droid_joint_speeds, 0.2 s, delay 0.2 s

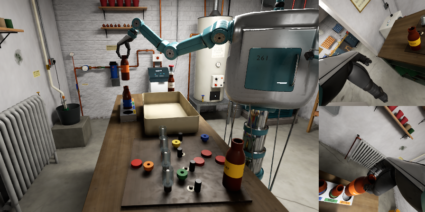R joints -32 61 109 67 28 -94 -6, 9 -843 363, 1 1 -100, 24 -97 0, 26, tips 15 26 124, 24 66 125, 6 67 125. L joints 64 38 -68 125 38 -97 73, 436 129 260, 0 0 -100, -100 0 0, 96, tips 15 12 123, 21 -106 124, 4 -106 125. Torso joints 474. Base. Camera 1066 -166 453, -87 -35 -34, -37 93 -1

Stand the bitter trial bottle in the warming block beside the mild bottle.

[0.32, -0.35, -0.49, -0.05, -0.30, 0.50, 0.51, 0.89, 0.000, 0.000, 0.000, 0.000, 0.000, 0.000, 0.000, 0.000, 0.000, 0.00, 0.00, 0.00, 0.00, 0.00, 0.00, 0.00, 0.00, 0.000, 0.000, 0.000, 0.000, 0.000, 0.000, 0.000, 0.000, 0.000, 0.000, 0.000, 0.000, 0.00]
